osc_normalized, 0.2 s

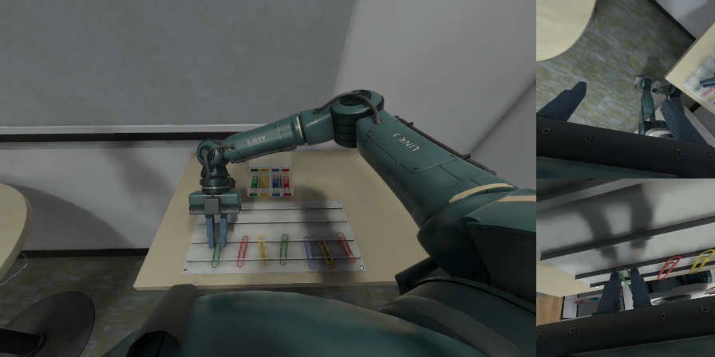R 358 -6 17, -59 23 -78, -35 -94 -1, 16. L 389 395 374, 0 0 -100, 0 -100 0, 110. Base. Head -22 44. Camera 105 -31 444, 67 -27 -69, -38 -93 0

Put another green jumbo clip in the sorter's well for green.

[0.005, -0.005, 0.025, 0.000, 0.000, 0.000, 0.76, 0.000, 0.000, 0.000, 0.000, 0.000, 0.000, -1.00, 0.000, 0.000, 0.000, 0.000, 0.000]
